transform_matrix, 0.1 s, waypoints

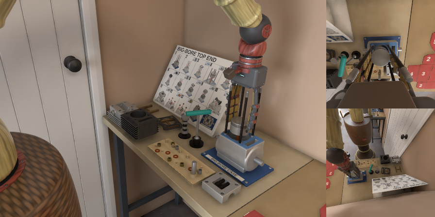R 686 -249 161, 0 1 -100, -29 -96 -1, 59. Base. Camera -58 -507 562, 71 54 -44, 61 -79 0
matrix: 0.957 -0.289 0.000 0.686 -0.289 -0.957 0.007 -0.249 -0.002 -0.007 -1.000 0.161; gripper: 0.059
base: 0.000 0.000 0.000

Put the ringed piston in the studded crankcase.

matrix: 0.956 -0.292 0.004 0.686 -0.292 -0.956 0.007 -0.249 0.002 -0.008 -1.000 0.161; gripper: 0.070
